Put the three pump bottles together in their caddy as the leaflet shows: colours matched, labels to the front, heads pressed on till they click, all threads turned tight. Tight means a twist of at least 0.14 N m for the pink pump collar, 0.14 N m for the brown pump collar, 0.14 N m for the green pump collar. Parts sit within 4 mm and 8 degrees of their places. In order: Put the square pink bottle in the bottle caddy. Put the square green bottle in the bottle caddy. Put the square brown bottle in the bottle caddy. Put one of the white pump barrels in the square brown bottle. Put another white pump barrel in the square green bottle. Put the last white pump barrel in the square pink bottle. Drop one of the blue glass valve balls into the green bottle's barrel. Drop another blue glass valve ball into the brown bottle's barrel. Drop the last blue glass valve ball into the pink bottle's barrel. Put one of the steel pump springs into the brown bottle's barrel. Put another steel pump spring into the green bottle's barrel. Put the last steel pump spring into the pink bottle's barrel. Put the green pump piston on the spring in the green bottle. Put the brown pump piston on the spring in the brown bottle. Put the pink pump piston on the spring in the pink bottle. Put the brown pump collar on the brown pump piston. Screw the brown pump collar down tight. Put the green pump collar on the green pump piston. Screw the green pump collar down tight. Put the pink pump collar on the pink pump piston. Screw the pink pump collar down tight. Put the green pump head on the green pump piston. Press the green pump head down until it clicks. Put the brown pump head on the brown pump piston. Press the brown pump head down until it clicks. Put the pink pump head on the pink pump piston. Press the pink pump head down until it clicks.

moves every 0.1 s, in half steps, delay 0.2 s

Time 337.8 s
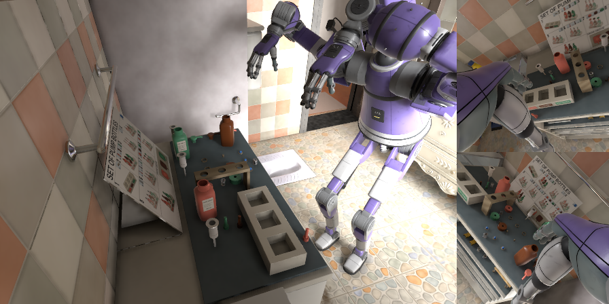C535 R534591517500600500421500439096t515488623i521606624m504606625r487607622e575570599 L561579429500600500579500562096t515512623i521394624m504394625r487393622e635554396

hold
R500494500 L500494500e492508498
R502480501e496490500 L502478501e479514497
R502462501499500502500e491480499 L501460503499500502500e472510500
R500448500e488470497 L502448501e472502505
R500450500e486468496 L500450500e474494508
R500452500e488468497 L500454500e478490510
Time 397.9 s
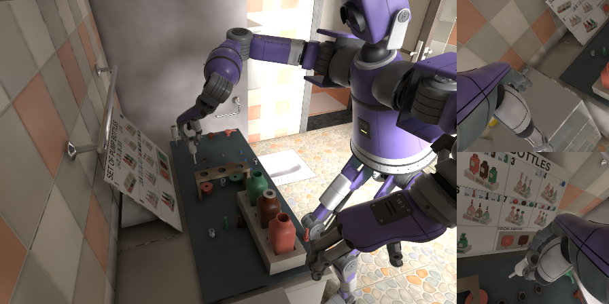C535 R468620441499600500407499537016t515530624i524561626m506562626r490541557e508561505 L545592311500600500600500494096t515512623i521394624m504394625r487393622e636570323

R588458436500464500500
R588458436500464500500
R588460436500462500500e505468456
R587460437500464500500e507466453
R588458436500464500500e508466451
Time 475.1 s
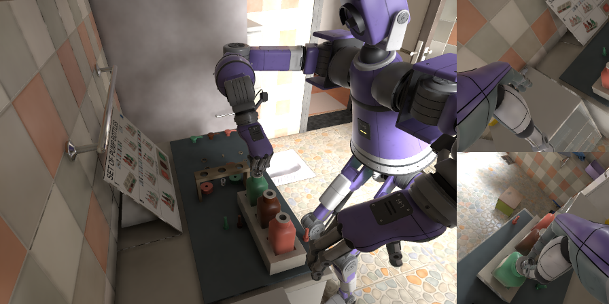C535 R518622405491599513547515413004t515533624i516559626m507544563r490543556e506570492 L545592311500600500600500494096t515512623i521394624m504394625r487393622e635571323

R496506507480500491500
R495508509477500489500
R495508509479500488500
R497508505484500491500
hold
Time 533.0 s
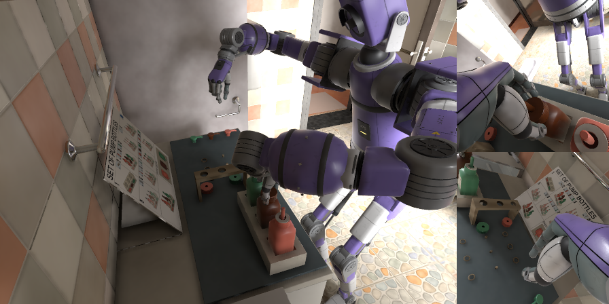C535 R491606493500600500445500416010t515529624i515565625m506543574r490540565e557576562 L524627384500600499472499404049t515486624i524422626m506421626r490458559e580572335

L502498501503402502500e564464477
L501498503502414504500
L499498502501420503500r500500501
L501498503502424501500e518464501
L502500501502428501500
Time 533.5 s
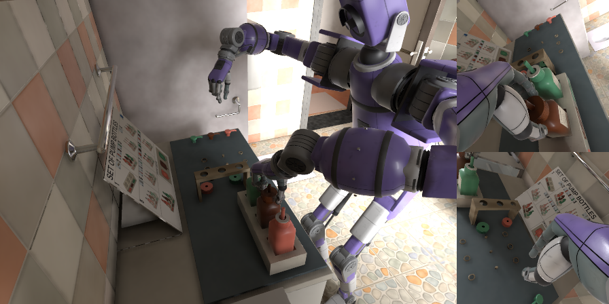C535 R491606494500600500445500416010t515529624i515565625m506543574r490540565e557576562 L524627384500600499562499422050t515486624i524421626m507420626r490459565e599565326

L502500501500426500500e495480504
L500502500500420500500
L497498501499414502500
L497498501500406500500e440496523
L497498501500394500500
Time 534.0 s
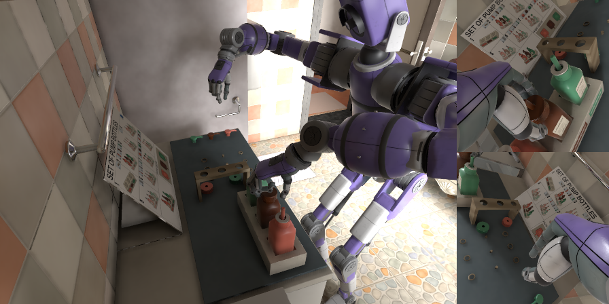C535 R491607494500600500445500416010t515529624i515565625m506543574r490540565e557576562 L524627384501600500598499480050t515486624i524421626m507420626r490459566e599559327

L497500501500384500500e398490556
L499500502498380499500
L500500500497406501500
L502500501498454499500
L502500501498486499500
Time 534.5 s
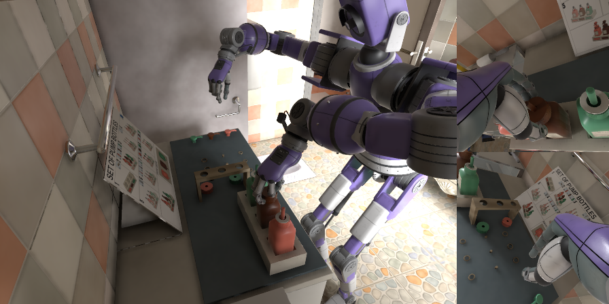C535 R491606494500600500445500416010t515529624i515565625m506543574r490540565e557576562 L524626384500600501571499570050t515486624i524421626m507420626r490459566e578558338

hold
hold
hold
Lt500495500i500505500m500506500
hold
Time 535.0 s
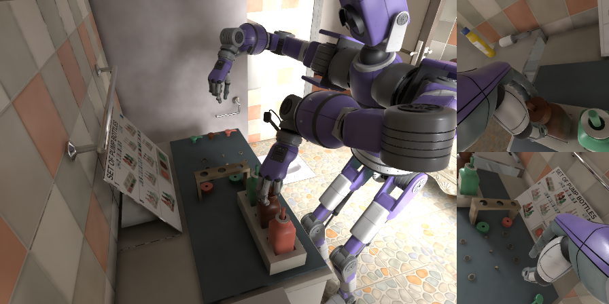C535 R491607494500600500445500416010t515529624i515565625m506543574r490540565e557576562 L524626385499600500555500584050t515486624i524421626m507420626r490459566e573559342

L501500498501502498500t500495500i500506500m500506500
Lt500496500i500506500m500506500
L500500500t500501500i500503500m500506500
Lt500499500m500501500
L500500500500502500500t500490498i499504499m500503498r500500499
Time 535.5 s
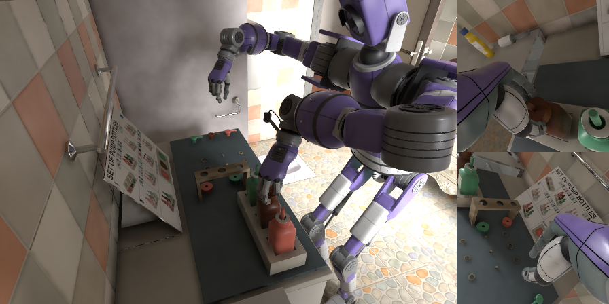C535 R491607494500600500445500416010t515529624i515565625m506543574r490540565e557576562 L524626384500600500556500583039t515482625i524427626m507428626r490459566e573559342

L500502500500510500500t501482496i499507498m500506497r500500497e506492497
L500502500500548500500t501478495i499510498m499509497e536492474
L500500500500588500500i499511498r500500497
L503500499500610500500i499512498m500510497r500500497e596506438
L503500499502616501500
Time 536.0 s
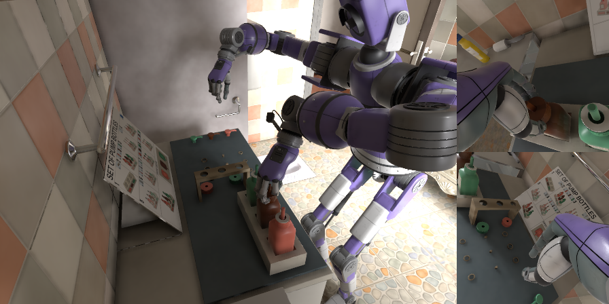C535 R491607494500600500445500416010t515529624i515565625m506543574r490540565e557576562 L524627385500600500568500574036t515480624i524428625m506429625r490459563e576558340

L502500501502608501500r500500497e586504460
Re501494503 L500502500502596501500e561490478
L500502500501586498500r500499497
L501502498501578498500
L501502498502572501500
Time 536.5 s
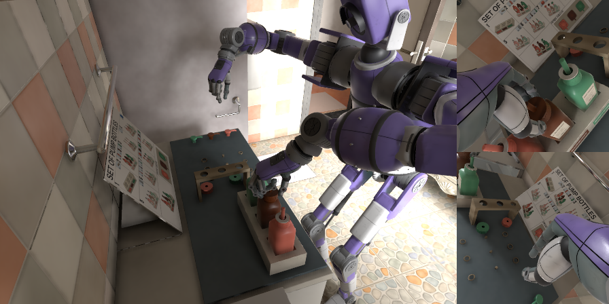C535 R491606494500600500445500416010t515529624i515565625m506543574r490540565e557575562 L524627385500600499599500486036t515480624i525428626m507429625r490459559e598558328

L501502498502568501500r500499498
L500502500500572500500e489548496
L500502500501578498500e476570498
L501502498501582498500
L501502498498596499500
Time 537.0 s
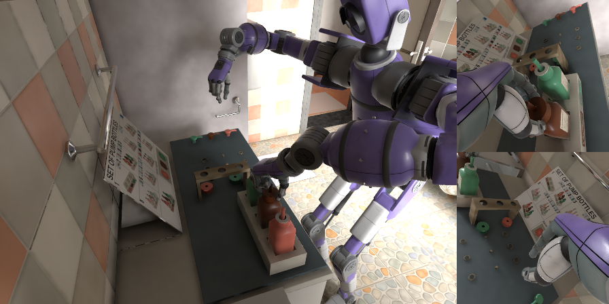C535 R491607494500600500445500416010t515529624i515565625m506543574r490540565e557575562 L524627385499600500568500427036t515480624i525428626m507429625r490458556e599561327

L500502500498610499500
L499502502498618499500
L500502500498620499500e407510557
L500502500498618499500e409496565
L500502500498614499500e420486567
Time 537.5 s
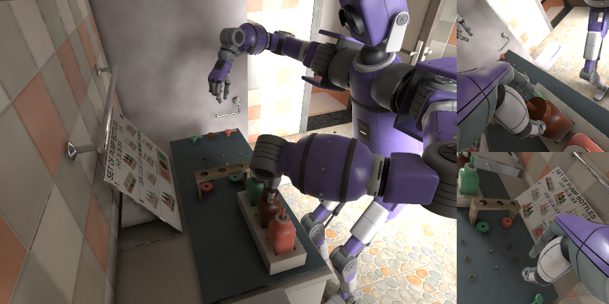C535 R491606494500600500445500416010t515529624i515565625m506543574r490540565e557576562 L524627385499600500484500401036t515480624i525428626m507429625r490458556e583573333

L500502500498576499500
L501500498497530498500
hold
L499500497t503480495i498511497r500499500
hold
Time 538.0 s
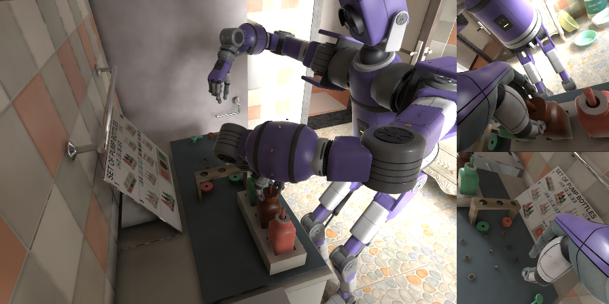C535 R491607494500600500445500416010t515529624i515565625m506543574r490540565e557576562 L524627385500600501420501440036t515480624i525429626m507429625r490458556e568572345

hold
hold
Lt501487498i499507499m500506499
Lt500497500i500502500m500501500
Lt500501500i500499500m500499500
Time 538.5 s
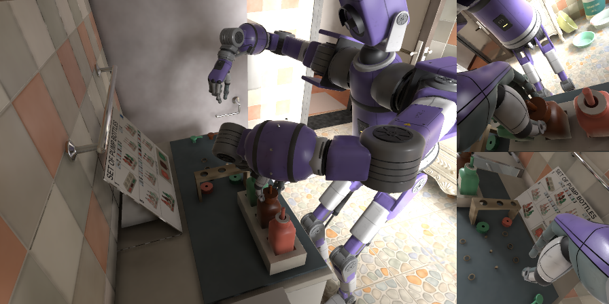C535 R491607494500600500445500416010t515529624i515565625m506543574r490540565e557576562 L524627385500600500420500440037t515480624i524428626m507429625r490457555e567571345

L500502500500492500500t500501500i500499500m500499500
L500502500499452502500t500501500i500498500m500498500
L501502498499410502500t500502500i500497500m500497500e564500445
L504500498502388501500t500505500i500494500m500493500r500501502
L501498498502380501500t500504500m500493500r500501505e592490438
L500498500502380501500t500502500r500501505
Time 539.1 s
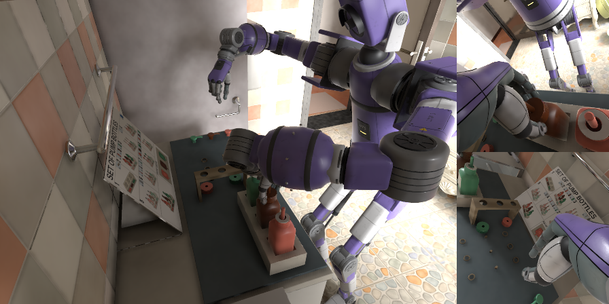C535 R491607494500600500445500416010t515529624i515565625m506543574r490540565e557576562 L524627384500600499453499412044t515483624i524425626m507425626r490457556e573572340

L499498502502384501500i499499500m500499500r500501505e590478457
L499498502503396502500t500499500r500501505e572464472
L500498500503412502500m500501500r500501504
L502498501502420501500r500501503
L502500501502424501500e523460500
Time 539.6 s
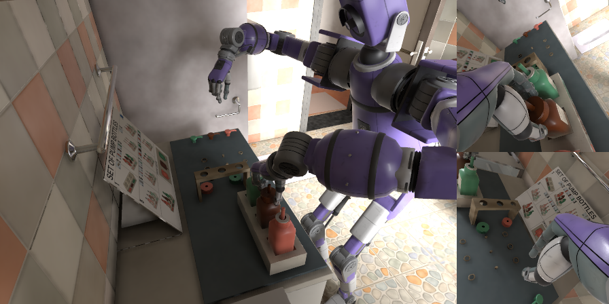C535 R491606494500600500445500416010t515529624i515565625m506543574r490540565e557576562 L524627384500600499550499414051t515486624i523421626m507420626r490459564e595566328

L501500503502428501500
L501500503500430500500e500474504
L500500500500426500500
L498498499500418500500
L497498501499412502500e452498519
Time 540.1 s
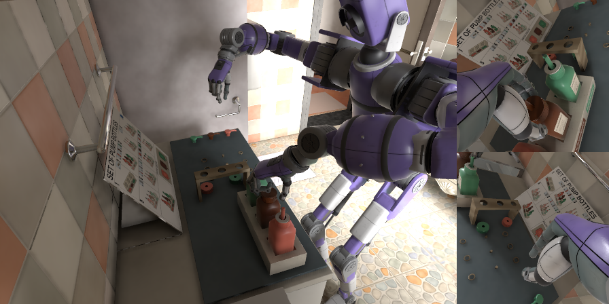C535 R491607494500600500445500416010t515529624i515565625m506543574r490540565e557576562 L524627385501600500593499464050t515486624i523421626m507420626r490460566e600558327

L497500501499402502500
L497500501500388500500e406490550
L499500502500380500500
L500498500497388501500e404496567
L502500501498424499500
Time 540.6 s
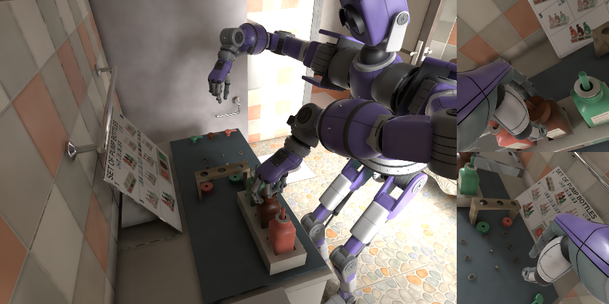C535 R491607494500600500445500416010t515529624i515565625m506543574r490540565e557576562 L524627384500600501586499551050t515486624i523421626m507420626r490460566e586557333

L500500500498470499500
hold
hold
Lt500498500i500503500m500503500
Lt500495500i500505500m500506500
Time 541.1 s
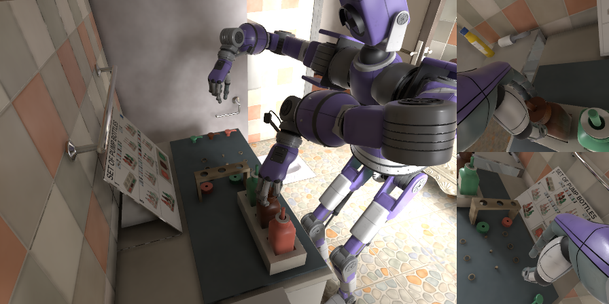C535 R491607493500600500445500416010t515529624i515565625m506543574r490540565e557576562 L524627384499600500556500583050t515486624i523421626m507420626r490460566e573557342

Li500506500
Lt500496500i500506500m500506500
Lt500496500i500506500m500506500
Lt500501500i500501500m500506500
L500502500500502500500t500495499i500503499m500502499
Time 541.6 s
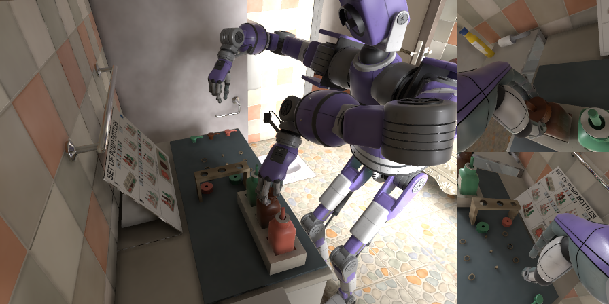C535 R491607494500600500445500416010t515529624i515565625m506543574r490540565e557576562 L524627384500600500556500583040t515482625i523427626m507427626r490460566e573557343

L500502500500508500500t501486498i500507498m500504498r500500498
L500502500501542498500t501480496i499509498m499506497r500500497
L500500500501580498500t501485497i499507498m499506498r500500497e565498452
L503500499500600500500t501485497i499508498r500500497
L503500499500604500500t501483497i499510498m500507498r500500497e591506447
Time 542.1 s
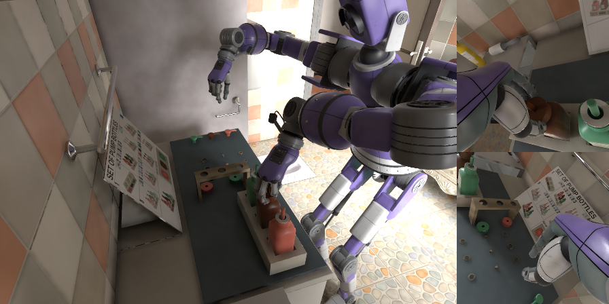C535 R491607494500600500445500416010t515529624i515565625m506543574r490540565e557576562 L523627385501600500572499569037t515480624i524428625m506429625r490460563e576557340

L502500501502604501500t501481496i499511498m500508498r500500497
L502502501502600501500r500500497e573496470
L502502501502588501500r500499497
L500500500502576501500m500508497e525480496
L500500500501570498500
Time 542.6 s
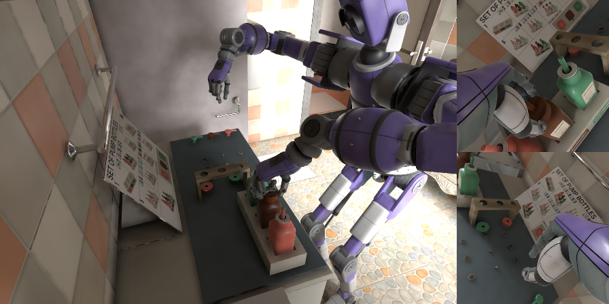C535 R491607494500600500445500416010t515529624i515565625m506543574r490540565e557576562 L524627384500600499599500484036t515480624i524428625m506429625r490459559e597557328

L498502499500566500500r500499499e503516495
L498502499500564500500e498552487
L501500498500566500500e494568490
L501500498500576500500r500499499e478568499
L500502500500590500500
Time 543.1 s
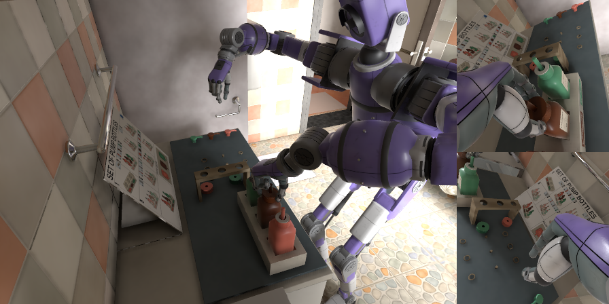C535 R491606494500600500445500416010t515529624i515565625m506543574r490540565e557576562 L524627384500600499570499429036t515480624i524428625m506430625r490458557e599559327

L500502500501602498500
L500502500500608500500
L500502500500594500500e424512539
L500500500498568499500
L500500500498550499500t500481495
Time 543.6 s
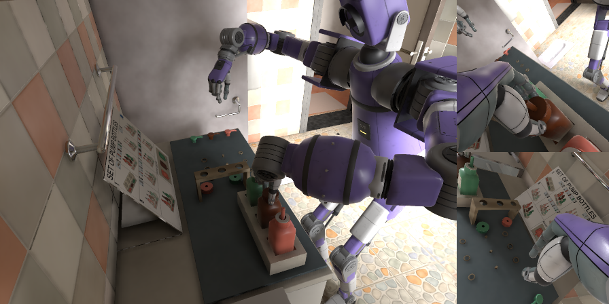C535 R491607494500600500445500416010t515529624i515565625m506543574r490540565e557576562 L524627385500600501492501400036t515480624i524428625m506430625r490457556e587573331

L502502501498542499500t499484497i499510498m501506499
L500500500498542499500t498482496i499512498m501507498
L500500500500542500500t497481495e467496525
L501502498500536500500i499513497
L502500497497526501500
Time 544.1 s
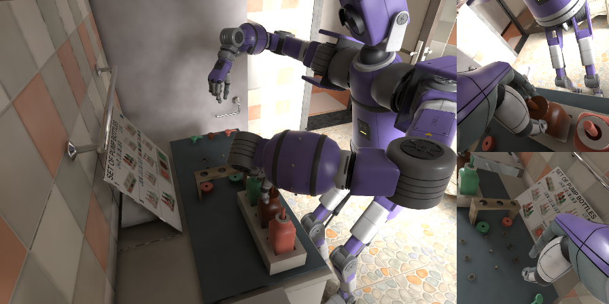C535 R491607494500600500445500416010t515529624i515565625m506543574r490540565e557576562 L523627385500600501449501414036t517479624i524427626m506430625r490457556e575574338

L501500498500492500500
Lt493482496
hold
L500500500
hold
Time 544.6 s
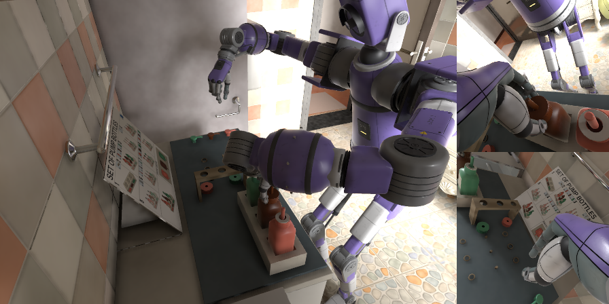C535 R491606493500600500445500416010t515529624i515565625m506543574r490540565e557576562 L524627385500600501444501417036t517479624i523427626m506430625r490457556e573574340

hold
Lt497489498i499507499m500504499
Lt499498500i500501500m500501500
Lt500501500i500499500m500499500
Lt500501500i500499500m500498500
Lt500502500i500498500m500498500
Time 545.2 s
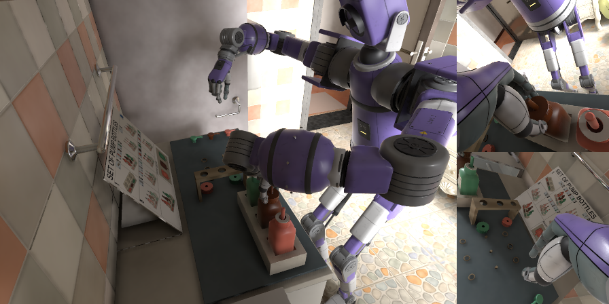C535 R491607494500600500445500416010t515529624i515565625m506543574r490540565e557576562 L524627385500600501444501417038t517481624i523427626m506430625r490457556e573574340

L500496500t500502500i500498500m500498500
L499474502500498500500t499507500i500493500m500492500r500501503
L499446506500494500500m500491500r500501505
L492420521501476503500t499504500r500501505e510458494
L486408540503456506500t499501500r500501505e520450489
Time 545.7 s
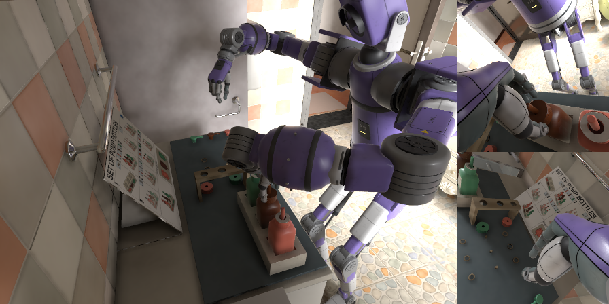C535 R491607494500600500445500416010t515529624i515565625m506543574r490540565e557576562 L523623385500600501445501417049t517486624i523421626m506423625r490458558e573573340

L477428563503430511500r500501505e528458484
L470460580502412513500r500501504e531466483
L468488588502404513500e524460491
L469506586501406514500e513442505
L475512575499420513500e499428522
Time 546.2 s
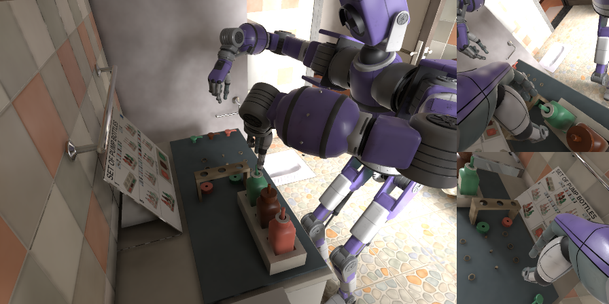C535 R491607494500600500445500416010t515529624i515565625m506543574r490540565e557576562 L518607398493600500490499400055t516488624i523418626m506418625r490459565e578562337

L480512562498436511500e487422539
L480514555499442509500
L481518553498442508500e466438563
L482518554494444506500e450478561
L479520557494442506500e435516560
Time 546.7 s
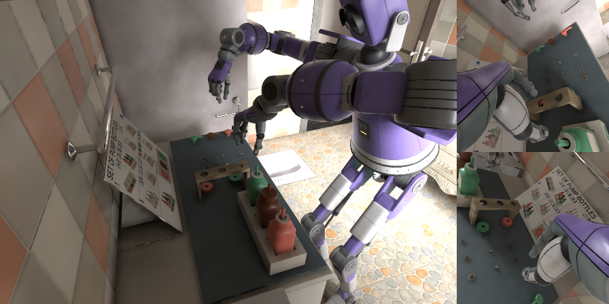C535 R491607494500600500445500416010t515529624i515565625m506543574r490540565e557576562 L511610417487599489561500421055t516488624i523418626m506418625r490459566e576543345

L474526561493436508500e424530576
L467544573491422508500e410522628
L463568583487414506500e404548657
Re500500500 L466596578488420505500e412606648
L477614560491438504500e437650612
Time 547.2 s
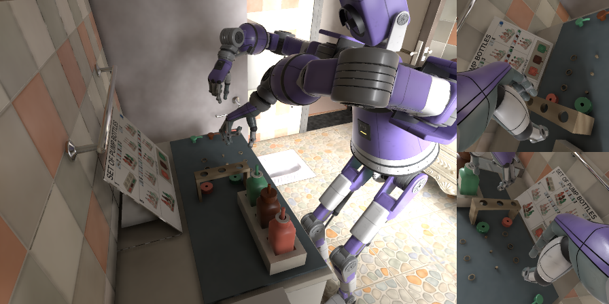C535 R491606493500600500445500416010t515529624i515565625m506543574r490540565e557576562 L504618433494597476596499471055t516488624i523418626m506418625r490459566e559544366

L488610532494464503500e469648565
L496600514496484502500e491628532
L500576504497494501500e501596510
L502550501e505566503
L502524501
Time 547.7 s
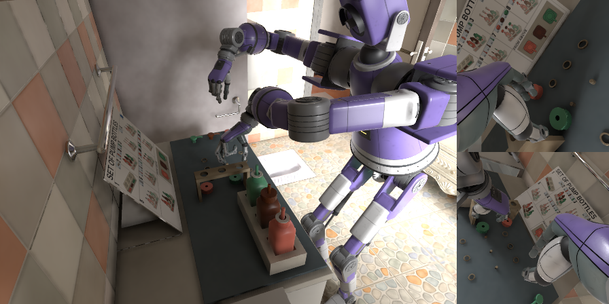C535 R491607493500600500445500416010t515529624i515565625m506543574r490540565e557575562 L500645444504595470599500511055t516488624i523418626m506418625r490459566e545576391

hold
hold
hold
L500514500e504522498
L500526500e508540498
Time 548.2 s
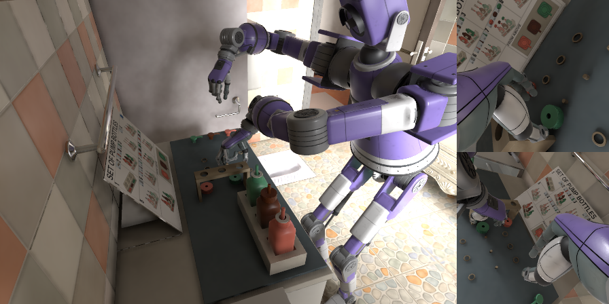C535 R491607494500600500445500416010t515529624i515565625m506543574r490540565e557575562 L500649444504595469599500511055t516488624i523418626m506418625r490459566e546585392

L500528500e508540498
L500522500e507530500
L499520497e506526497
L500518496e507522495
L501520494e508524493
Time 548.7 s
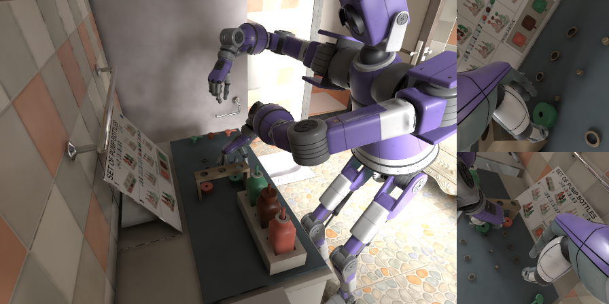C535 R491607494500600500445500416010t515529624i515565625m506543574r490540565e557575562 L500655444504595469599500511055t516488624i523418626m506418625r490459566e547593391

L502518492e508524493
L502520492e508524493
L500518493e508522493
L500512496
hold
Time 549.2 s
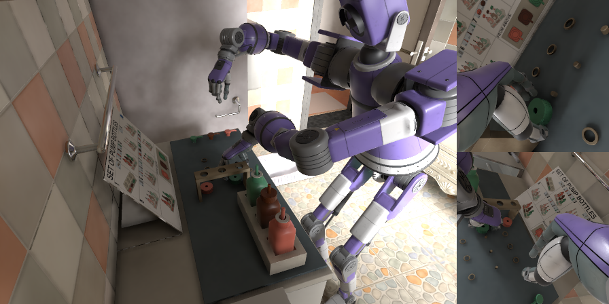C535 R491607494500600500445500416010t515529624i515565625m506543574r490540565e557575562 L501659443504595469599500511055t516488624i523418626m506418625r490459566e549599390

L500500500
hold
Lt499497500i500503500m500503500
Lt499495500i500505500m500505500
Lt500495500m500505500
Lt500495500i501505500m500505500
Lt500496500i501506500m500505500
